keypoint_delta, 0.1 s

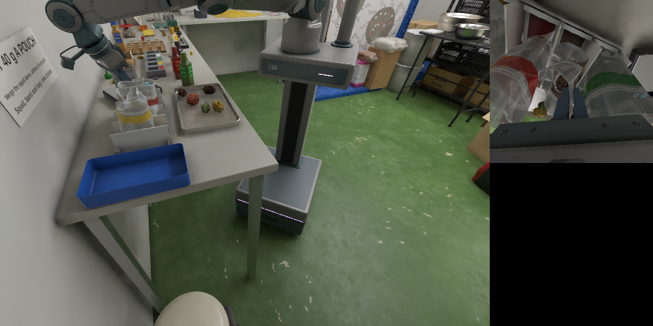R -363 287 697, 25 92 29, -75 0 66, 6. Base. Camera 1236, 0 66 75, 100 0 0

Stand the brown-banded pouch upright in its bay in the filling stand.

R500500500507500494493500507 B500500500
